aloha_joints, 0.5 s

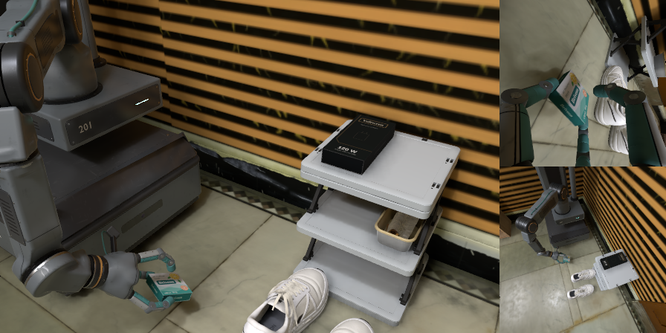R joints 44 85 91 46 64 -132, 457 -126 120, 28 75 -60, 92 -3 39, 66, tips 0 -49 147, 23 13 144, -40 24 147. Torso joints 16. Camera 967 -556 794, -48 70 -53, 83 56 0
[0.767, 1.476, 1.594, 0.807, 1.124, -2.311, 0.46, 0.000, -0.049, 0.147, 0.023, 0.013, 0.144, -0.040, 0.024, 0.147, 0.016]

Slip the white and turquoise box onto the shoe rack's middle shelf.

[0.645, 1.434, 1.476, 0.696, 1.535, -2.313, 0.36, 0.000, -0.038, 0.145, 0.023, 0.013, 0.144, -0.030, 0.008, 0.144, 0.016]
